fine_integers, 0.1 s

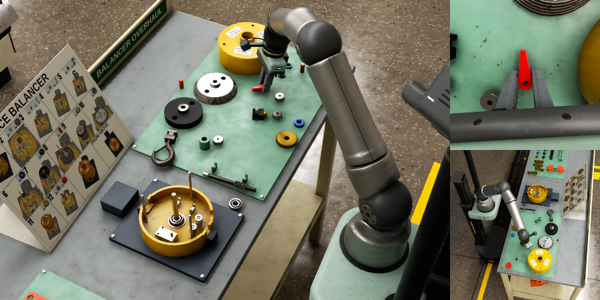R 484 -375 954, 13 11 -98, 65 -76 0, 17. Camera -28 951 2236, 29 -60 -74, -91 -42 -1
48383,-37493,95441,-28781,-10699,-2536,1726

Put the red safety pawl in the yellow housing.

48342,-35348,97941,-28938,-10328,-2550,0
